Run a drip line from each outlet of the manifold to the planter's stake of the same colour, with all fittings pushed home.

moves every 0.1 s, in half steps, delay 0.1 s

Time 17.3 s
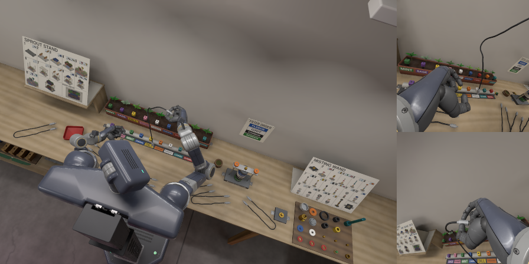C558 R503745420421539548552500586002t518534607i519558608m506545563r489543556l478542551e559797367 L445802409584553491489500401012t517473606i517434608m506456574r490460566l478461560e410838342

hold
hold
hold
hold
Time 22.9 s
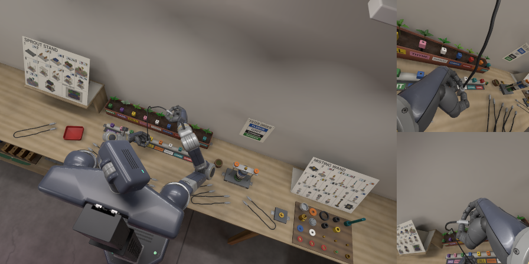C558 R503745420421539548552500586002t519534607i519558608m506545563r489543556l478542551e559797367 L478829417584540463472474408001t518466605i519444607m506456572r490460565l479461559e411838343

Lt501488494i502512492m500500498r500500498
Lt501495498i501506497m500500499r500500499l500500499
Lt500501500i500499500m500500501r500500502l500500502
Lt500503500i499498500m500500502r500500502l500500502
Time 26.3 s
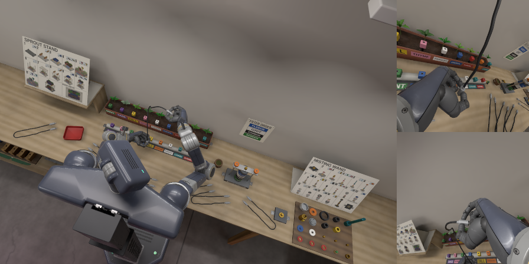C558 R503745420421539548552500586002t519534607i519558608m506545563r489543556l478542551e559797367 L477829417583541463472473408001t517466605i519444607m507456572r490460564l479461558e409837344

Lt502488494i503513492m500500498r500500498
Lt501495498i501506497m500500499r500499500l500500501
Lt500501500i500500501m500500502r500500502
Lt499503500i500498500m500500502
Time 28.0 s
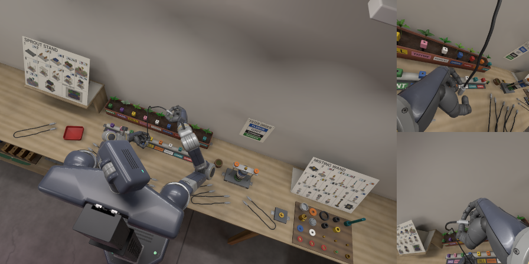C558 R503745420421539548552500586002t519534607i519558608m506545563r489543556l478542551e559797367 L477829417583541463472473408018t517477606i517430608m507456574r490460566l478461559e409837344

hold
hold
L503498496t500498500i500502500
L505498497t500495500i500505500
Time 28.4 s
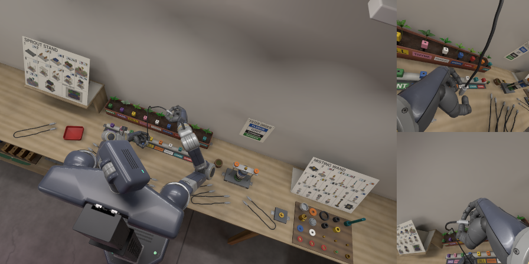C558 R503745420421539548552500586002t519534607i519558608m506545563r489543556l478542551e559797367 L476829417583541463472473408018t517477606i517430608m507456574r490460566l478461559e409837344

Li500505500
L500498498i500505500
Lt500498500i500505500
Lt500498500i500505500
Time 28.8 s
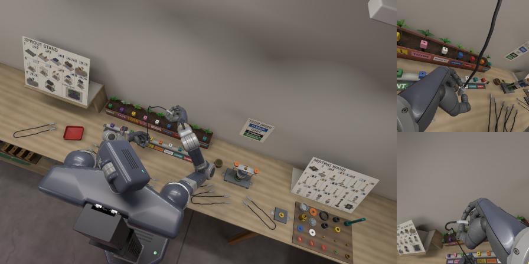C558 R503745420421539548552500586002t519534607i519558608m506545563r489543556l478542551e559797367 L477829417583541463472473408010t517472606i518436608m507456574r490460566l478461559e409837344

Lt500497500i500505500
Lt500497500i500505500
Lt501496500i501505500
Lt500499500i500501500
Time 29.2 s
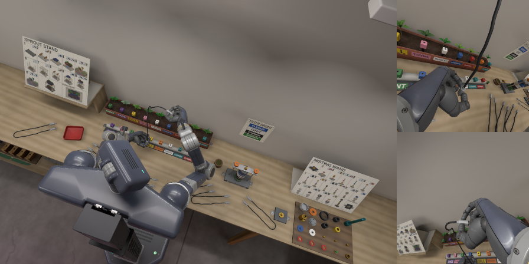C558 R503745420421539548552500586002t519534607i519558608m506545563r489543556l478542551e559797367 L477829417583541463472473408005t517469607i518442608m507456574r490460566l478461559e409837344

Lt500495497i501506496m500500498r500500499
Lt501489494i502512492m500500497r500500497l501500497
Lt502484491i503515489m500500497
Li503514491m500500497r500500497
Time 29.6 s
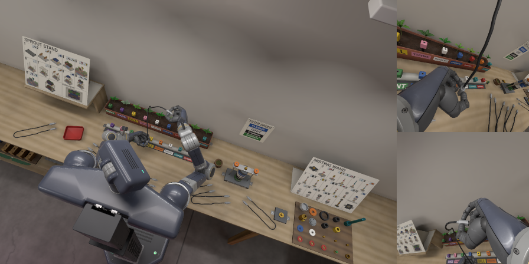C558 R503745420421539548552500586002t519534607i519558608m506545563r489543556l478542551e559797367 L477829417583541463472473408001t517466605i519444607m507456572r490460564l479461557e409837344

R498504498502498500500 L498494498t502485493i503516491m500500497r500500497l500500498
R500518500504494503500 L498480498m500500497l500500498
R499536504508488503500t502509496i500492496 L498458498502500502500m500500497r500500497l500499498
R501558508515482507500 L499432496505498505500
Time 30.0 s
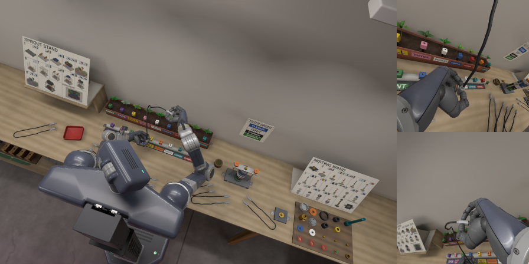C558 R503748420419537546549499587002t519534607i519558608m506545563r489543556l478542551e557804363 L477826417583541463472473408000t517465605i519444608m507456568r491460561l479461555e405837348

R502576513519482509500 L497414493509496506500i503516489m500500497r500499497l500499498
R502584514519484509500t502510495i502491495 L497406491515494509500e435468578
R502590514518488511500t501512494i502489494 L498402487518492511500m500500497r499499498l500499498
R500594512516494513500t501513493i502487493 L498402487516492511500
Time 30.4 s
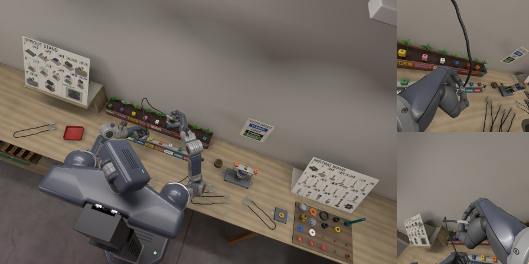C558 R503764423412526539537489592002t520534607i518558609m506545563r489543556l478542551e544827342 L476808416581550470477479405000t517465605i519444608m507456565r491459557l479459552e391830365

R497598508514500513500t501515491i503486491 L500402490515492509500
R494602501512506514500t501517490i502484489 L502400490515490505500m500499499r500498499
R490604496507510516500i501483488 L502398490514490502500e483414607
R489604492505514515500 L504396490510490502500e491402606
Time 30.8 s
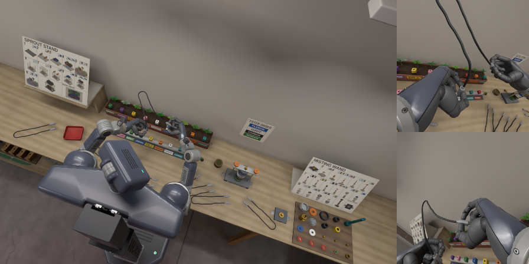C558 R502786425410512542540485590002t520534607i520558609m506545563r489543556l478542551e525837319 L476786415580558482485490402001t517465605i519444608m507456563r490458556l478459551e385814389

R488604490503516517500 L504394490508490499500e503396596
R486604487499518516500 L506392491509490495500e512396581
R486602487497520518500t501514492i503487492 L506392491507492493500e517398566
R486596487497522520500t501510495i502491495m500500499l500500499 L506398491506492491500e520406550
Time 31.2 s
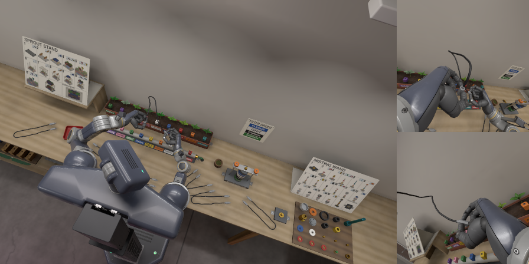C558 R499808424416500554553490584002t520534607i518558609m506545563r489543556l478542551e509836301 L477763414581558492493497400001t517465605i519444608m507455563r490457556l478459551e388790408

R490584490497520518500t501508495i502492495 L503412492504492490500
R493558493496516513500e467488478 L503436494503496492500
R497534495496510510500e477492490 L503462496503498494500
R498514498 L500484498
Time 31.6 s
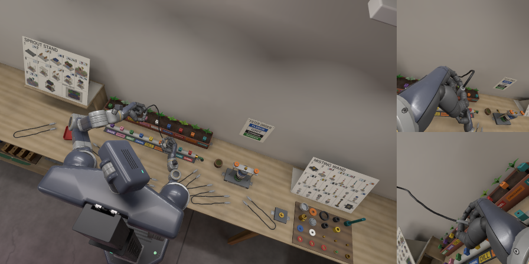C558 R498824423424492565565500576002t520534606i519557608m507545562r490543555l478542550e501833294 L478746413585553497497500400001t517465605i519444608m507455563r490457556l478459551e391777413

hold
hold
Rt499508496m500500501l500500501
hold
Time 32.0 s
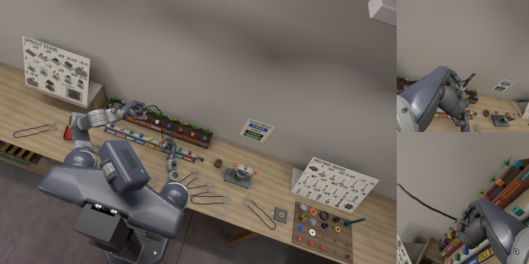C558 R498825423425491565566501575002t520534606i519557608m507545562r490543555l478542550e501833294 L478745413585553498498500400001t517465605i519444608m507455563r490457556l478459551e391777413

L501498496
R500496498
hold
hold
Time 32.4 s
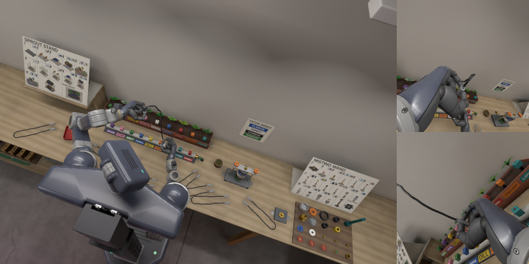C558 R497825423425492565566501575002t519534606i519557608m506545563r489543555l477542551e501833294 L478744413585553498498500400001t517465605i519444608m507455563r490457556l478459551e391777413

hold
Rt500506497i501494497
Rt500502499i500498499
Rt500499500i500501500
Rt500498500i500502500
